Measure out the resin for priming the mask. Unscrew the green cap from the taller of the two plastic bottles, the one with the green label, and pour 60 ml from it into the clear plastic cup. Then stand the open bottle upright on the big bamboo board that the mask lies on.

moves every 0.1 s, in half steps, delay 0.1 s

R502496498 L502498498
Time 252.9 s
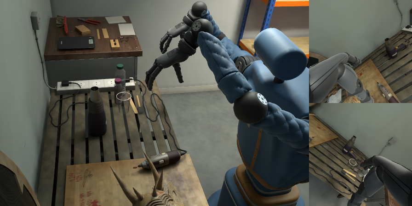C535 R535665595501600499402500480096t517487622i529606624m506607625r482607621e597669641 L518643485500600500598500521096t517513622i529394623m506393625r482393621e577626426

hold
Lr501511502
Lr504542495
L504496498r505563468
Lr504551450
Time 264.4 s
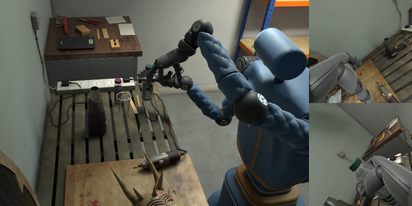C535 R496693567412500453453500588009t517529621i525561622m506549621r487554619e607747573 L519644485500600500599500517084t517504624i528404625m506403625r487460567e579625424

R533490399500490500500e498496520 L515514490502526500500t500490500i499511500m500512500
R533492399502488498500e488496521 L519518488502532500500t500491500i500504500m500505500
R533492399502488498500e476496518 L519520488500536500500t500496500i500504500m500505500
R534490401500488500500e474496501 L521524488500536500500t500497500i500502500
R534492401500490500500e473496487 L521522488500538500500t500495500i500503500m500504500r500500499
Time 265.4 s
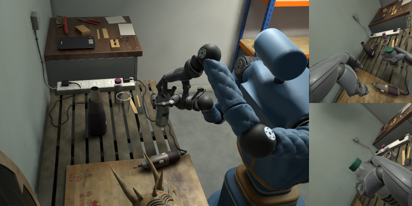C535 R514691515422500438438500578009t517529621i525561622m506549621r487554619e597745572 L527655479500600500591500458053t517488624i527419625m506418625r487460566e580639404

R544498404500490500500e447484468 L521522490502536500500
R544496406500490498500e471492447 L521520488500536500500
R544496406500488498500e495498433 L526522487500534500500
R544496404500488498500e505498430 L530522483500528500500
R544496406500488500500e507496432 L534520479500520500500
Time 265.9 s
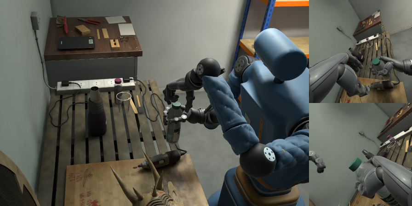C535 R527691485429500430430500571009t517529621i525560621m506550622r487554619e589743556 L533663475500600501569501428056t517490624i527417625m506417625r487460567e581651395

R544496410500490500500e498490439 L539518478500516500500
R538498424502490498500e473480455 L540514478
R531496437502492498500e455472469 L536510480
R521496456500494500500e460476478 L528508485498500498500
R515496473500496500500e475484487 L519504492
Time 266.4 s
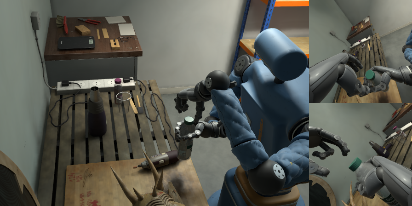C535 R537691465434500425425500566009t517529621i525560621m506550622r487554619e585739545 L542667469499600501562501422056t517490624i527417625m506417625r487460567e586655388

R509496489e486492495 L510500499
R504496498
hold
hold
hold
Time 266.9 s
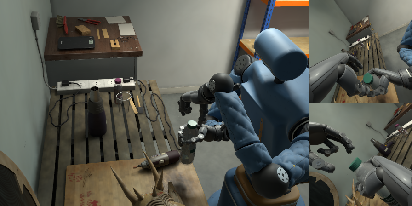C535 R539691461435500424424500565009t517529621i525560621m506550622r487554619e582736543 L544668468500600500562500421056t517490624i527417625m506417625r487460567e587655386

hold
L504496502
R501498506 L504494504
Rt501526492i500492498r500494497
hold
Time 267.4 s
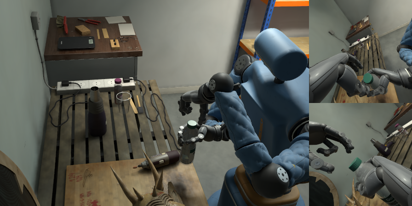C535 R539691461435500424424500565009t517529621i525560621m506550622r487554619e582737544 L545668468500600500562500421056t517490624i527417625m506417625r487460567e587655386

hold
Rr500497499 L502500502t500497500i500503500m500504500
L504506502t500496500i500505500m500505500
L504512504m500505500
L504516504t500497500i500501500m500502500
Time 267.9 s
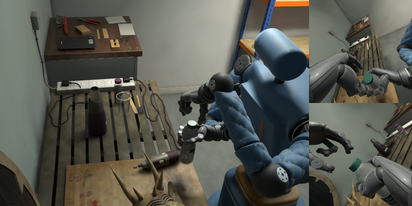C535 R539691462435500424424500565010t516529621i525560621m506550622r487555618e582737544 L545669468500600500562500421050t517487624i526421625m506421625r487460567e587656386

L505520507t501486498i500507499m500507498r500500498
L505522507t500499500i500502500m500501500r500500499
L503522506t499502500i500499500m500499500
L503520506t499500500i500502500m500501501r500500501
L504514504t500496500i500505500m500504500
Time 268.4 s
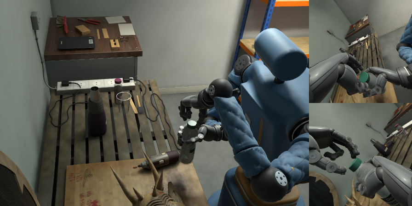C535 R539691462435500424424500565010t516529621i525560621m506550622r487555618e582737544 L545675469500600500562500422042t517482624i526424625m506424624r487460566e587658386

Rt503526491m500496499 L502506502t500495500m500505500
L502500502t500496500i500505500m500505500
Lt500496500i500505500m500505500
Lt500496500i500505500m500505500
Lt500499500i500499500m500505500
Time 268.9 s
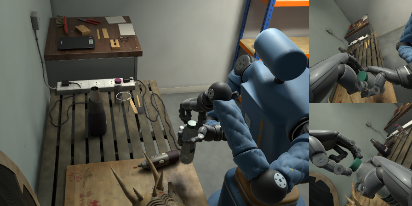C535 R539691462435500424424500565010t516529620i525560621m506551623r487555618e582737544 L545677470500600500562500422030t517477624i526430625m506431625r487460567e587660385

R500496502 L504498502t500493499i500504499m500503499
Lt502478494i499512497m500509496r500500497
Lt503472491i499515496m500512495
R502496502 Lt503474491r500500497
Lt503474491i499516496m500513495r500500497
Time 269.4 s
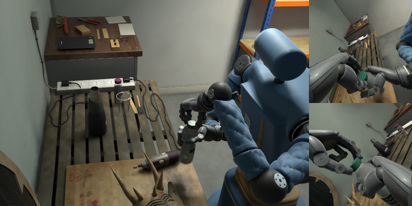C535 R538691462435500424424500565010t516529620i525560621m506551623r487555618e582737544 L545677470500600500562500422025t517474623i525432625m506432624r487460564e587660385

Rt504526492i500492498m500495497 Lt503473491i499516495m500514495r500500497
Li499517495r500500497
Lt503472490r500500497
L502498502500498500500t504471489i499517495m500515494
Ri500492498m500497499 L502496502500484500500t504470489i499518495r500499497
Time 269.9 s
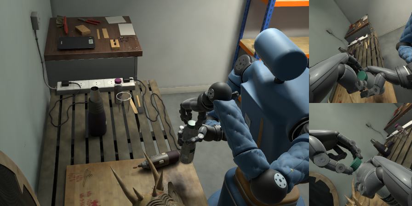C535 R539691462435500424424500565009t517529621i525560621m506549622r487555618e582737544 L545677470500600500562500422025t516474623i525432625m506433624r487460560e587660385

L502496502500468500500t504469489
L502496502500460502500t505469488m500516493
L502496502500458502500t507465486i498519494m500518493r500499499
L502496502500460500500t510464485i498519493m500519492
L502496502500460500500r500499499
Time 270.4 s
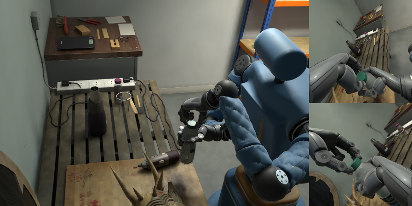C535 R539691461436500423423500564010t517529621i525560621m506550622r487554618e582737544 L545677470500600501583501444024t510473623i525434625m506431625r487458557e587655386

L502496500498462500500t514464485m500520491
L502496500498464500500
L502496500500464500500t518463485m500521491
L502496500500464500500
L502496500498460500500t520463484
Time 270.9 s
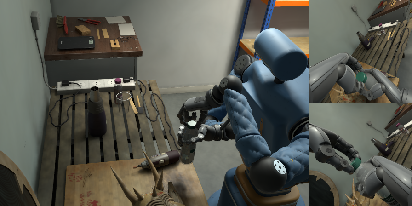C535 R539691461437501423423499563010t516529621i525560621m506550622r487554618e582737544 L546677470500600501596501473024t507473622i525435624m506431625r486457556e585651390

L500496500498454500500
L502496500500444498500t521462484e484466537
L502496500500432498500t514471490i499513496m500516494e491434545
L504496502498418500500t502489498i499506499m500505499e500406562
L503496506498410500500t488500499i500502500m500497501e510388579
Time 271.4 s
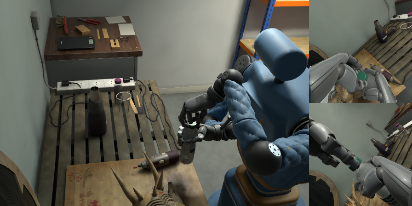C535 R538691462436500423423500564010t517529621i525560621m506550622r487554618e582737544 L545677470500600501597500523025t520474624i525432625m506434624r486457556e583636401

L502498504498406498500i500503499e521386593
L502496500500404500500e522406597
L504496500500404500500t508495500i500501500m500502499r500502510e518430596
L504496500500406500500t510488498i500503499m500505498r500502509
L502496502500406500500t508479495i499508498m500509497r500501505e491490571
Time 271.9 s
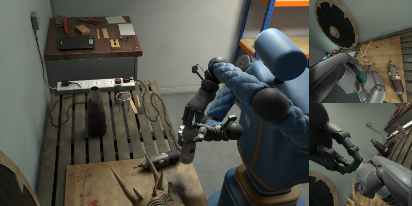C535 R539691462435500424424499565010t517529621i525560621m506550622r487554618e582737543 L545677470500600500552500586029t510476623i525432624m506430625r487458558e587615421

L500498500500406500500t504471491i499515496m500512496r500499498e495490572
L502496500500408500500t503468489i499518495m500514495r500500497
L504496500500408500500m500513495r500500497e474526534
L502498500500408500500t504471490i499516495m500512495r500500497
L500498498500408500500t505474492i499513497m500510497
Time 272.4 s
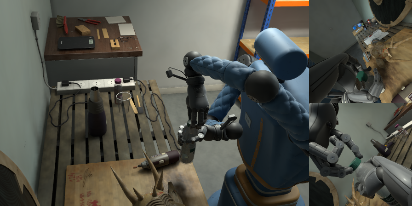C535 R539691462435500424424500565010t517529621i525560621m506550622r487554618e582737544 L545677470500600500466500594025t512474623i525432624m506432624r487459561e584615437

L504494500500406500500t505477493i499511497m500509497r500499497e485518507
L504496500500410500500t504483496i499508498m500506498
L504496500500424500500t501494499i500503499m500503499r500500501e480528476
L502498498500442500500t500501500i500500499m500500499
L502498498502466500500t500501500i500499500m500499500
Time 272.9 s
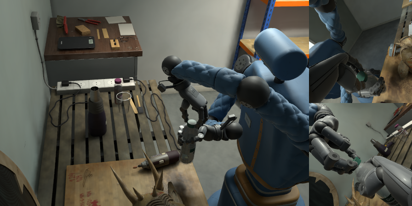C535 R539691462435500424424500565010t517529621i525560621m506550622r487554618e582737544 L545676470500600500406500533027t512475623i526431624m506431625r487459558e579621434

Lt500501500i500498500m500498500
Lt500501500i500498501m500498500
L504496502500502500500t501506500i501494500m500495500r500501501
L504498500498512500500t504512500i501490500m500490500r500501504
L504498500498526500500t504509500i501492500m500492500r500501505
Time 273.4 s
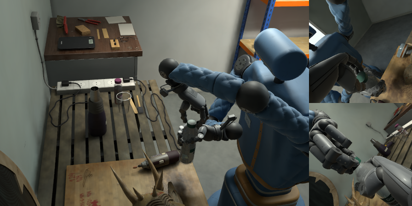C535 R538691462435500424424500565010t517529621i525560621m506550622r487554618e582737544 L545676470500600500403500525037t512480624i526426625m506427625r487459560e579621434

L504498502500548500500t504505500r500500505e505490525
L504498500500566500500t502501500i500499500e513480530
L504498500500586502500r500500502
L502498500500600500500
L502496500500604500500e521476492
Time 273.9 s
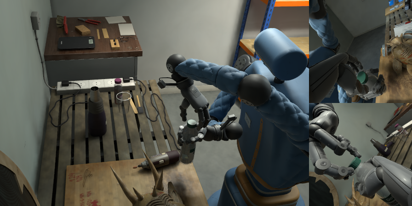C535 R539691462435500424424500565010t517529621i525560621m506550622r487554618e582737544 L545677470500600500428500569050t516487624i527420625m506420625r487460566e582618438

L502496500500604500500e530468481
L504496502500606500500
L502498500500606500500
L502498500500604500500e521492434
L502496500500604500500
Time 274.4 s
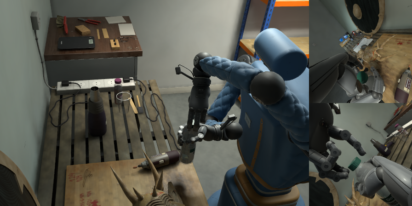C535 R539691462435500424424500565010t517529621i525560621m506550622r487554618e582737544 L545677470500600500519500598050t516487624i527420625m506420625r487460566e588612430

L504496500500604500500
L502498500500604500500
L502498500500606500500
L502498500500606500500
L502498500500602500500
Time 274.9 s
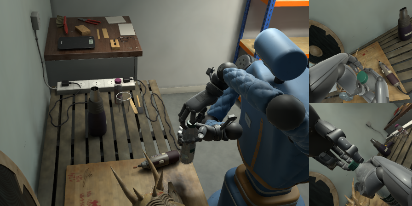C535 R538691462435500424424500565010t517529621i525560621m506550622r487554618e582737544 L545676470500600500596500527050t516487624i527420625m506420625r487460566e595620400

Rt502526492i500492498m500498500 L502498500500600498500
L502498500500594498500e513564435
L500498500500588500500
Ri500492498m500496498 L502498502500580500500
L502498502500566500500
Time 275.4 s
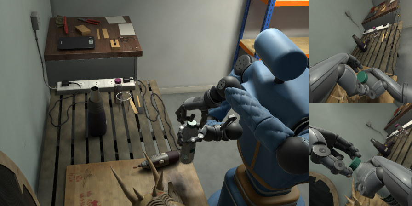C535 R539691462435500424424500565010t516529621i525560621m506551623r487554618e582737544 L545676470500600500581500442050t516487624i527420625m506420625r487460566e597636384

L502498502500548500500
L502498502500524500500
hold
hold
Lt501497500i500502500m500502500
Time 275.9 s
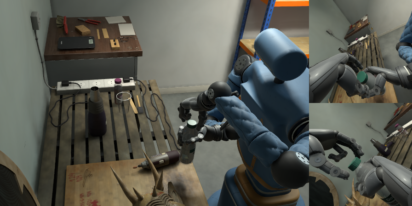C535 R539691461435500424424500565010t516529621i525560621m506550622r487554618e582737544 L545676470500600500561500421050t516487624i527420625m506420625r487460566e595641383

Lt501495500i500505500m500505500
Lt500495500m500505500
Lt500496500i500505500m500505500
Lt500496500i500505500m500505500
Lt500496500i500505500m500505500
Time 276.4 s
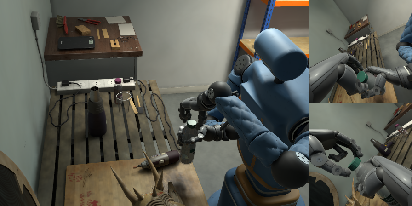C535 R539691461435500424424500565010t516529621i525560621m506550622r487554618e582737544 L545677470500600500562500421039t517481624i526426625m506426625r487460566e595641383

Lt500496500i500505500m500505500
Lt500496500i500505500m500505500
Lt500496500i500505500m500505500
L502496500t500498500i500501500m500501500
Lt501491498i500504499m500504498r500500499
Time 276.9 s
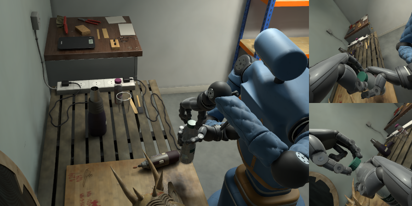C535 R539691461435500424424500565010t516528621i525560621m506550622r487554618e582737544 L545676470500600500562500421029t517478624i525432625m506432625r487460566e595641383

Lt501483496i499508498m500507497r500500497
Lt502481495i499510497m500509496
Lt502480495i499512497m500511497r500500497
Lr500500497
Lm500510497r500500497
L504498502r500500497
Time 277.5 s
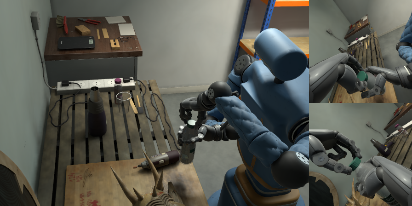C535 R539691461435500424424500565010t516528621i525560621m506550622r487554618e582737543 L545676470500600500562500421026t517475623i525432625m506433625r487460562e595641383

hold
L502498500500498500500r500499497
L502496500500486500500
L504496502500470500500e508478505
L504496502500446500500r500499499
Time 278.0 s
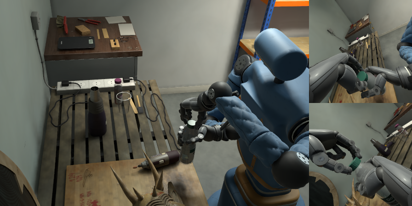C535 R539691461435500424424500565010t516528621i525560621m506550622r487554618e582737543 L545677470500600500565500424026t516475623i525432625m506433625r487459558e596640383

L504496502498426500500
L504496504498416500500e500438540
L502498504500410500500
L502498502500406500500
L502498502498400500500e479438586
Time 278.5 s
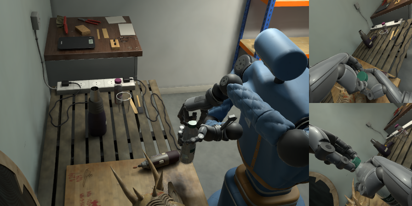C535 R539691462435500424424500565010t516528621i525560621m506550622r487554618e582737544 L545676470500600501599500489026t516475624i525432625m506433625r487458557e596623394

L502496502498396500500
L504496504498394500500
L504496502498394500500e475468602
L502496502498396500500
L502496502500396500500
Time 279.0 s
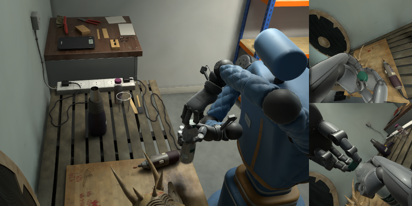C535 R539691462435500424424500565010t516528621i525560621m506550622r487554618e582737543 L545676470500600500564500577026t516476624i525432625m506433625r487458557e590612421

L502498502500396500500e476502578
L502498502500398500500
L502496502500398500500
L502498500500398500500
L502498500500398500500
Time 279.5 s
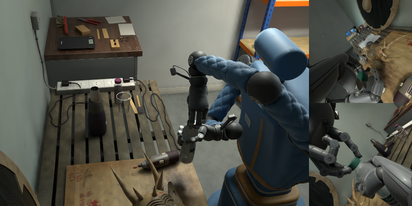C535 R539691462435500424424500565010t516528621i525560621m506550622r487554618e582737544 L545676470500600500482500598026t516476624i525432625m506433625r487458557e585614435

L502496500500396500500e484520518
L502496500500396502500
L502496500500410502500e482526480
L502498498500430500500e479530470
L502494498500456500500
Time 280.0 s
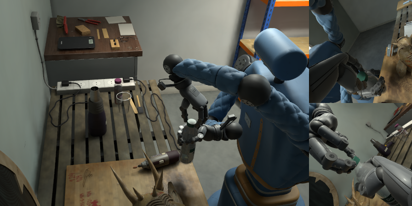C535 R538691462435500424424500565010t516529621i525560621m506550622r487554618e582737544 L545676470500600500410500543026t517475624i525432625m506433625r487458557e581619437

L504488500
Rt504527491i500492498m500497499r500497499 L504488502
hold
hold
hold
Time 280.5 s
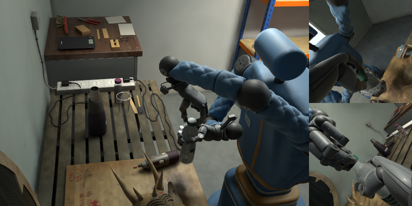C535 R539691462435500424424500565010t517529621i525560621m506550622r487554618e582737544 L545674470500600500403500524026t517475624i525432625m506433625r487458557e580620434

hold
L504496500
L504498498
L504498498
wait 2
L502490500
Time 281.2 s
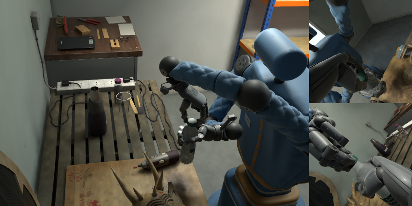C535 R538691462435500424424500565010t517529621i525560621m506550622r487554618e582737544 L545674470500600500403500525026t517475624i525432625m506433625r487458557e580620434

L502484500e505492513
L504476500500502500500e515476530
R502496502 L504470500500506500500e525466545
R499496510502502498500e489498507 L502474498500514500500e528466555
R494496521502506498500e480494514 L503480494500520500500e527472553
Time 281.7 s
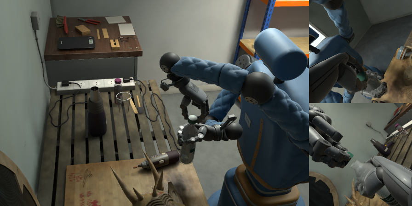C535 R538691462435500424424500565010t517529621i525560621m506550622r487554618e582737544 L545670470500600500404500527026t517475624i525432625m506433625r487458557e584615439

R486496539500510500500e484498522 L503486492500524500500e518484536
R478494556500514500500e491504531 L503492492500528500500e508494515
R470494573502518500500e492504539 L503496492500530500500e502500500
R465494587502522500500e491504547 L503496492498530500500e499500492
R462494595502524498500e493502550 L503496492498530502500e495502485
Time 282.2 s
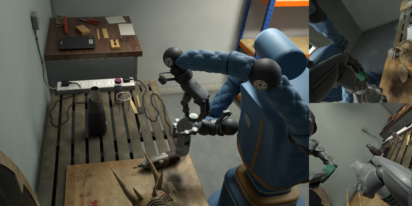C535 R532691477426501433433499574010t517529621i525560621m506550622r487554618e578737553 L545667467500600500414500551026t517475624i525432625m506433625r487458557e590609446

R462494597502526498500e493500550 L503500490500530500500e494504479
R462496595502526500500e493500550 L503512492500532500500e491508475
R462498593504526498500e493498550 L503526494500534500500e485516472
R463496589506524497500e502502538 L502544496500536500500e477524465
R463496585507524495500e518510524 L502556496500536500500e475526469
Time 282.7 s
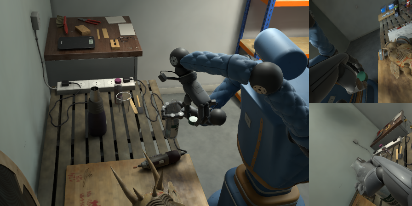C535 R521691501414502449449498586010t517529621i525560621m506550622r487554618e577737565 L545670466500600500431501573026t517475624i525432625m506433625r487458557e588610441

R465498581509526493500i500493498m500496498r500497499e521512514 L504566498500536500500t504480495r500499499
R466500579513526491500e509504513 L504566498500536500500
R466500577513526491500e511506507 L504568498500538500500
R466500577513526491500e505504509 L502568498500538500500
R466500577513526491500e492496517 L502568498502538500500t501481495
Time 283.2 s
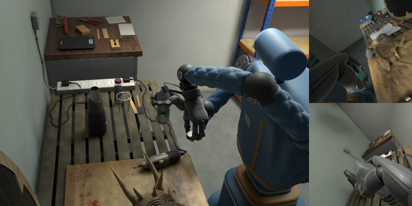C535 R509692527404513474473492596009t517529621i525560621m506550622r487554618e581739571 L545691465500600499464501593026t519475624i525432625m506434625r486457556e583616435

R464500577513526491500e495496512 L502568498502538500500
R464500575513526491500e502500502 L502566496500538502500e479528490
R466500575513526489500 L504566496500538502500e472542479
R466500575513526489500 L502568496500538500500e468552477
R464500577513524491500 L502568498500538500500t500480495e469558473
